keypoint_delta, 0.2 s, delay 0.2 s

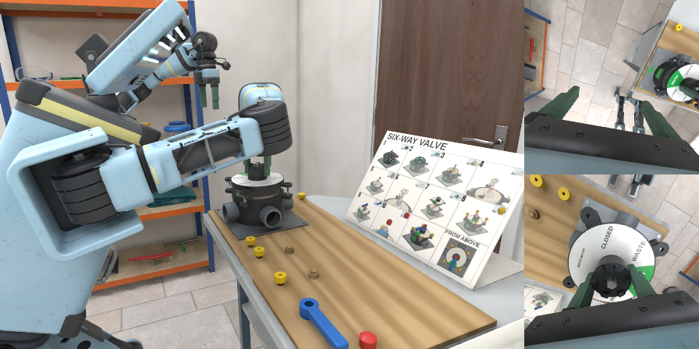R -23 276 1000, -1 100 1, -86 -1 51, 57. L -190 96 1250, 0 100 0, 48 0 -88, 110. Base. Camera 442, -1 28 96, 100 3 0

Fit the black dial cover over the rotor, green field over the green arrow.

R501524499492500505509500495 L500500499 B500500500
